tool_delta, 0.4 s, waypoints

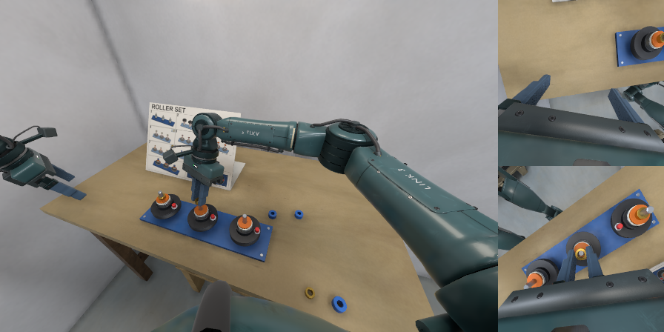R -144 365 317, -22 93 -28, -78 0 62, 20. L -512 342 346, 21 94 27, 78 0 -62, 110. Base. Camera 489, 0 61 79, 100 0 0

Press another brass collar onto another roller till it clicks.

R496500512500500500480 L500500500 B500500500
